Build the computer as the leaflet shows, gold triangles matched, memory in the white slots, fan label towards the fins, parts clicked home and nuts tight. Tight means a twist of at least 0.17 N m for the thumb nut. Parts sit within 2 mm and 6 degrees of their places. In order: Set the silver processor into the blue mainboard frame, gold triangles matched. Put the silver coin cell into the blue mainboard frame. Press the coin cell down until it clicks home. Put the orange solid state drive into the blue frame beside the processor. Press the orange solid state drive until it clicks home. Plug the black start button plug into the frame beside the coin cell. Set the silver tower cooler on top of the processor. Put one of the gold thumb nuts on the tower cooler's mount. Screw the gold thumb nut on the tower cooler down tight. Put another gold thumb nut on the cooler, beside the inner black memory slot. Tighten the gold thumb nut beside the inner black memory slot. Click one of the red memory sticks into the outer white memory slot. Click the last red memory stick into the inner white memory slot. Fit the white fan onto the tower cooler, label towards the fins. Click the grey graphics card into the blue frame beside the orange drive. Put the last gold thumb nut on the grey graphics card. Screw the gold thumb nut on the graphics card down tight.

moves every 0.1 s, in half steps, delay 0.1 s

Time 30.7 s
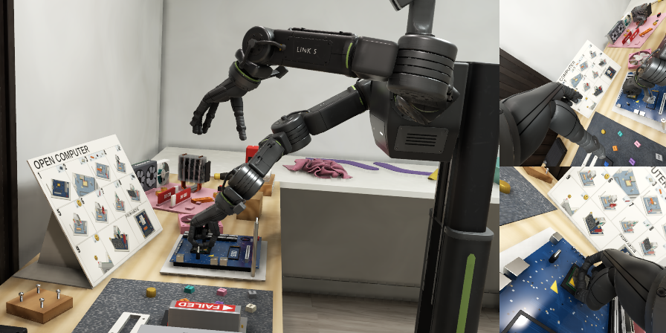C512 R474624582499600500400499505000t514534590i519541591m505537555r492533550l482534544e529557647 L485543533500600500584500446081t513510603i518411604m503410605r489410602l476412586e566504478

hold
R502494502t501501499i498500499m500500501r500500501l500500501
R502482502t500492501i497510501m500500505r500500503l501499503
R501458504t500486501i497518501l501498506
R502434514t500486502i498517501m500500505r500500506
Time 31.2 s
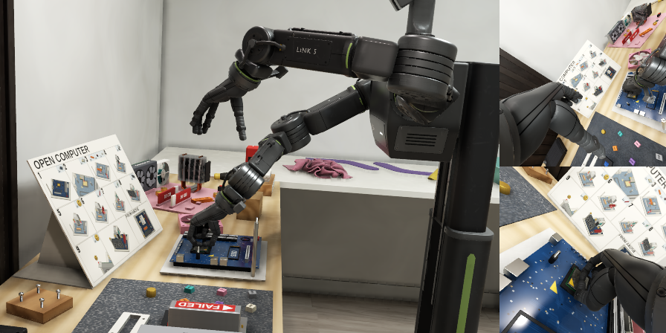C512 R474623582499600500400499505000t514531590i517546591m505537557r492534550l482534545e529557647 L484543533500600500584500446081t513510603i518411604m503410605r489410602l476412586e566504478

R502410542502496500500i498511500m500500505
R501394577504490499500t500496500e474446595
R502394609506486499500l500500501e478432623
R501400629508482501500e480400635
